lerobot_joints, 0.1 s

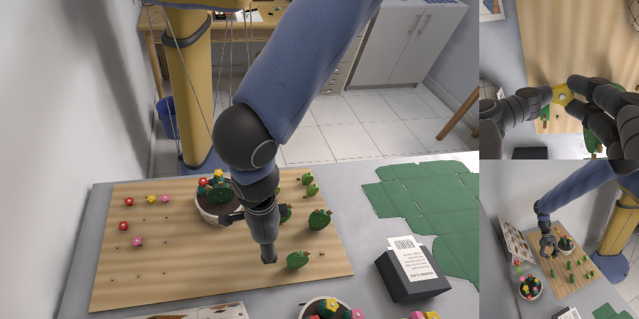R joints 101 36 125 95 59 2 30, 423 -838 147, 17 11 -98, -35 94 4, 13, tips 0 -18 176, 15 17 177, -15 17 178. Torso joints 894. Base. Camera 411 -1126 740, -15 65 -75, 96 28 4
{"j1.pos": 101.5, "j2.pos": 35.6, "j3.pos": 125.2, "j4.pos": 95.2, "j5.pos": 58.8, "j6.pos": 1.7, "j7.pos": 30.3, "grip.pos": 8, "thumb_x.pos": 0.0, "thumb_y.pos": -17.7, "thumb_z.pos": 175.6, "index_x.pos": 15.2, "index_y.pos": 17.5, "index_z.pos": 177.3, "middle_x.pos": -15.2, "middle_y.pos": 17.4, "middle_z.pos": 177.9, "t1.pos": 894.1, "forward.pos": 0.0, "left.pos": 0.0, "turn_left.pos": 0.0}

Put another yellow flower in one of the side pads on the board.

{"j1.pos": 102.4, "j2.pos": 34.8, "j3.pos": 126.7, "j4.pos": 92.1, "j5.pos": 58.6, "j6.pos": 3.0, "j7.pos": 31.4, "grip.pos": 0, "thumb_x.pos": 0.0, "thumb_y.pos": -0.6, "thumb_z.pos": 167.9, "index_x.pos": 15.2, "index_y.pos": 4.1, "index_z.pos": 172.2, "middle_x.pos": -15.2, "middle_y.pos": 2.0, "middle_z.pos": 171.9, "t1.pos": 893.9, "forward.pos": 0.0, "left.pos": 0.1, "turn_left.pos": 0.0}
